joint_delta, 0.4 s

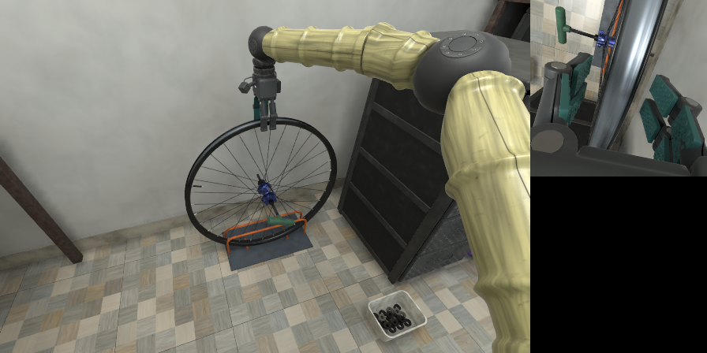R joints 112 3 66 60 -58 -85 -67, 884 122 634, -3 -1 -100, 90 44 -4, 66. Torso joints 174. Base. Head 8 40. Camera 134 12 1032, 76 11 -65, 14 -99 0

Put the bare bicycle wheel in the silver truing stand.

R486504499513488517508500 B500500500
